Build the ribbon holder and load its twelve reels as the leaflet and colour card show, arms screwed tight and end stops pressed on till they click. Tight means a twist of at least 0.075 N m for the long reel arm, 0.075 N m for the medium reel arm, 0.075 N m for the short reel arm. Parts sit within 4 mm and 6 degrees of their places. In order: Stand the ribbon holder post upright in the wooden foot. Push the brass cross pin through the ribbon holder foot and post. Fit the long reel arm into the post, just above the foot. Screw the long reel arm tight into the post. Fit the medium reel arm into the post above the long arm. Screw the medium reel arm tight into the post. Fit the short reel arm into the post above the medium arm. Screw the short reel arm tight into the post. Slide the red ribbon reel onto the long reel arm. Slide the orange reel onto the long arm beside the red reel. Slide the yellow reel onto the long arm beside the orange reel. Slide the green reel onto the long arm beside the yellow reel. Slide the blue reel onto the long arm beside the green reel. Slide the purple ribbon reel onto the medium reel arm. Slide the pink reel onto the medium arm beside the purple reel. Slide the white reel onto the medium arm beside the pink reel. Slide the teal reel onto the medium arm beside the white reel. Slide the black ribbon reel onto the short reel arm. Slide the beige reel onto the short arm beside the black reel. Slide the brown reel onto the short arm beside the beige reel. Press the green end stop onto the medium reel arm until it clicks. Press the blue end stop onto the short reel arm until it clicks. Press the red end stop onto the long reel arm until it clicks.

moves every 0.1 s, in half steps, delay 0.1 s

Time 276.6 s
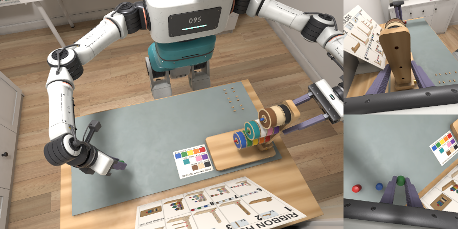C561 R467677299537591520580480443025e420622359 L591653325421557479474500597060e639629413

R632470529533522466500e541508478
R631468527532522467500
R632468529532522467500
R632466529533522466500
R630466525533524466500
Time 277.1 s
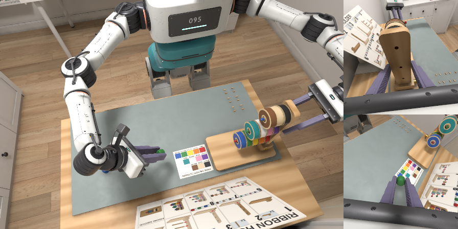C561 R503668307567566534559480422025e429627354 L591653325421557479474500597060e639629413

R629466523532524467500
R629464523532524467500
R629464523531524465500e510536498
R629464521533524464500e514538498
R625466518532522467500
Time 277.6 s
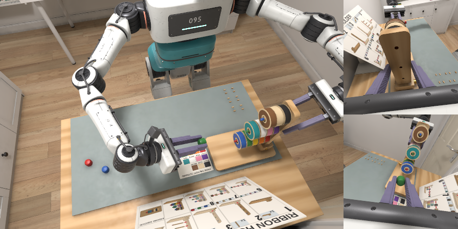C561 R538658313590531532536492407025e434636353 L591653325421557479474500597060e639629413

R609470516526520474500
R589478514519516479500
R564488512512510486500
R545494509
R524498505499502498500
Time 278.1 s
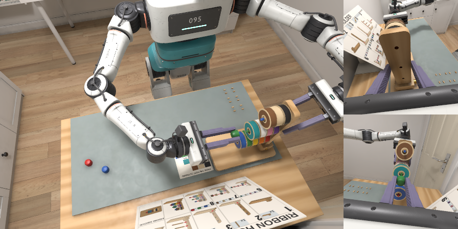C561 R558654316595515526526501404025e440644352 L591653325421557479474500597060e639629413

hold
hold
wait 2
R503500501
R507500501
R510498502
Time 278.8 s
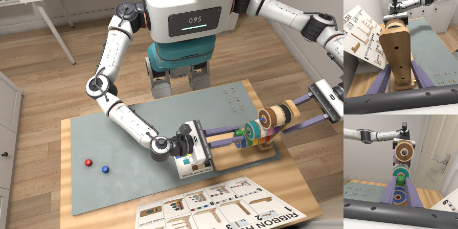C561 R558654316596515526526500403025e441644352 L591653325421557479474500597060e639629413

R510498502
R510500502
R510500502
R510500502501500502500
R510500502
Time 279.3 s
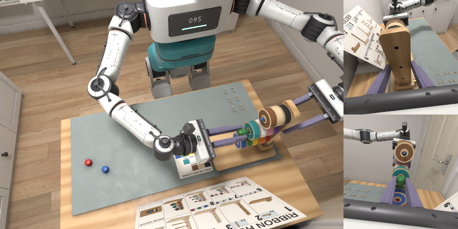C561 R561654317595515526526500403025e443644352 L591653325421557479474500597060e639629413

R510500502
R510500502
R510500502
R510500502 L497500499
R510500502 L495500498
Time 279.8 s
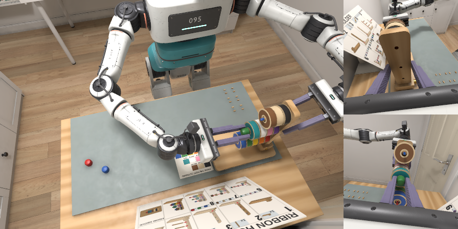C561 R563654318595516526526501403025e445644352 L591653325421557479474500597060e638629413

R510500502 L493500499
R511500504 L490500498
R513500505 L488500497
hold
R511498504
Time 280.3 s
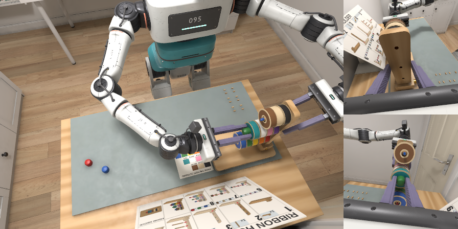C561 R564654318595516526526501403025e445644352 L591653325421558479474500597060e638629413

R508498503 L490500498
R503498503 L493500499
R500498500 L497500499
R496498500 L503500501
hold
R493500499 L505500502
hold
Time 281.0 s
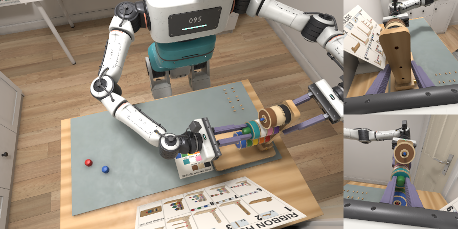C561 R564654318595516526526500403025e445644352 L591653325421557479474500597060e639629413

hold
R495498498 L503500501
R495498498500500500515 L500500500
R497498499
hold
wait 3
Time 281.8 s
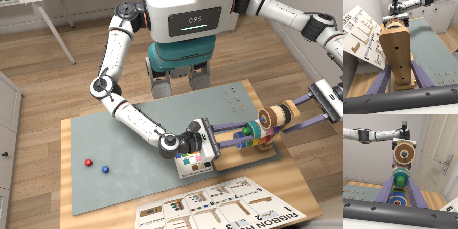C561 R564654318595516526526500403040e444644352 L591653325421557479474500597060e639629413

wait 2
R481502495 L500500500500500500514
R456504488502502504500
R427512481504506514500e443474509
R405520477507512525500
R391528475509518537500
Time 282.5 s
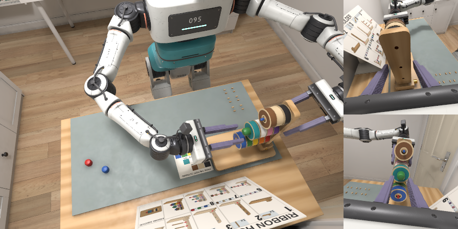C561 R552656315595522522522504403040e433639354 L591654325421557479474500597074e639629413

R386534477511522545500 L500496500
R381534477512522547500 L500480500
R381536477512522547500 L500458500
R379536478512524549500 L499436498
R379534478514524548500e472448521 L500426500
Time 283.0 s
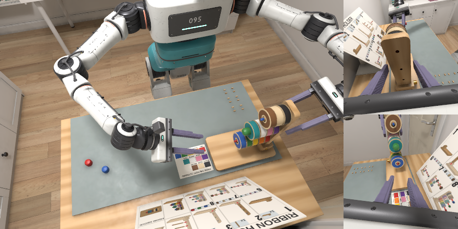C561 R517666308579561506493519402040e416625361 L591645325421557479474500597074e638625412

R377534476514524548500e481454517 L500436500
R377534476512524549500e488460514 L500456500500500500460
R376532479512522549500 L498478501500500500460
R376530479512522549500 L500494500500500500460
R374530480513524551500 L500498500500500500460
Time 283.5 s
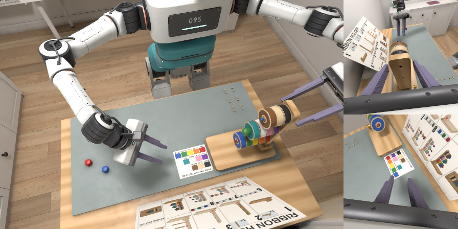C561 R486674303550587501465522409040e412615365 L591635325421557479474500597060e636620410

R375530482513524551500 L500500500500500500490
R376528484512524549500 L500500500500500500490
R377526483512522549503e529482486 L500500500500500500490
R384524482513520546500e539486479
R396520486511520541500
